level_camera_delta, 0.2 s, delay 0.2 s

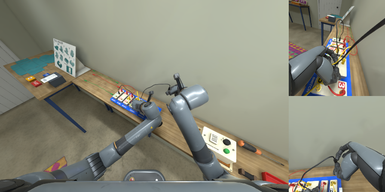R 139 392 391, -55 70 47, 75 16 64, 0, tips 17 36 107, 25 57 109, 6 45 64, -14 43 57. L -29 552 436, 21 70 68, 98 -14 -15, 1, tips 17 -34 106, 25 -58 108, 6 -44 72, -13 -40 63. Base. Head 0 48. Camera 621, 0 74 67, 100 0 0

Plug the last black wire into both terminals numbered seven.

R500500499t503511495i499487492m500500500r500499500 L493480475500500500507t500504501i500495501m500500503r500500504 B500500500
